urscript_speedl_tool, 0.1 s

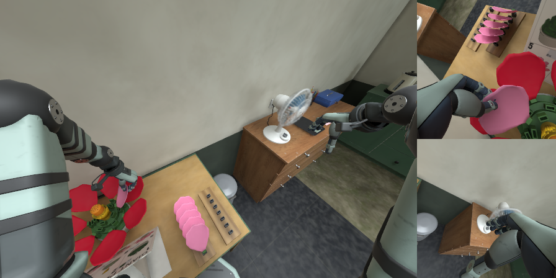R 346 305 307, 0 100 0, 3 0 100, 81, tips 13 -10 103, 18 89 104, 3 90 105, -11 90 102. L -349 566 267, -43 88 -22, -81 -48 -33, 0, tips 14 -36 105, 20 -47 106, 5 -44 106, -9 -36 47. Base. Camera 825, 0 71 71, 100 0 0

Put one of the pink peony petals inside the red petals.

speedl(in_tool([0.000, 0.000, 0.000, 0.00, 0.00, 0.00]), a=5) # right
rq_move(0) # right
set_thumb([0.000, 0.000, 0.000]) # right
set_index([0.000, 0.000, 0.000]) # right
set_middle([0.000, 0.000, 0.000]) # right
set_ring([0.000, 0.000, 0.000]) # right
speedl(in_tool([0.000, -0.012, 0.017, 0.00, 0.00, 0.00]), a=5) # left
rq_move(255) # left
set_thumb([0.000, 0.000, 0.000]) # left
set_index([0.000, 0.000, 0.000]) # left
set_middle([0.000, 0.000, 0.000]) # left
set_ring([0.000, 0.000, 0.000]) # left
set_base([0.000, 0.000, 0.00])
